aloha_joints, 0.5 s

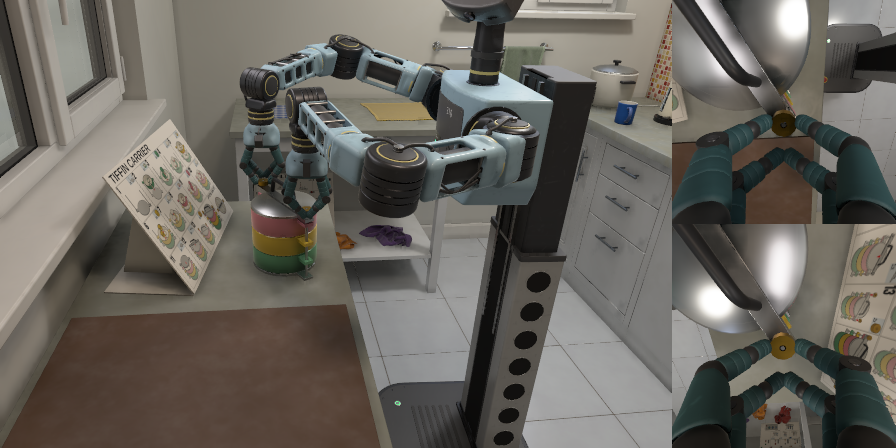R joints 108 22 -108 79 108 -83 54, 531 -87 175, 0 0 -100, 100 0 0, 19, tips 18 -19 130, 19 17 130, -19 5 127, -19 -5 127. L joints 90 39 -81 110 -87 98 -109, 428 110 176, 0 0 -100, -100 1 0, 19, tips 19 17 130, 19 -18 131, -19 -6 127, -19 6 127. Torso joints 710. Base. Camera 441 1114 636, -7 -90 -44, -100 6 2
[1.574, 0.680, -1.421, 1.917, -1.516, 1.710, -1.906, 0.17, 0.019, 0.017, 0.130, 0.019, -0.018, 0.131, -0.019, -0.006, 0.127, -0.019, 0.006, 0.127, 1.890, 0.382, -1.876, 1.376, 1.893, -1.455, 0.935, 0.17, 0.018, -0.019, 0.130, 0.019, 0.017, 0.130, -0.019, 0.005, 0.127, -0.019, -0.005, 0.127, 0.710, 0.000, 0.000, 0.000]

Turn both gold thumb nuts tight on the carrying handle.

[1.574, 0.683, -1.421, 1.933, -1.516, 1.710, -1.687, 0.23, 0.019, 0.021, 0.131, 0.019, -0.022, 0.131, -0.019, -0.009, 0.128, -0.019, 0.010, 0.128, 1.867, 0.376, -1.845, 1.352, 1.870, -1.475, 0.721, 0.22, 0.018, -0.022, 0.130, 0.019, 0.019, 0.130, -0.019, 0.007, 0.127, -0.019, -0.007, 0.127, 0.709, 0.000, 0.000, 0.000]
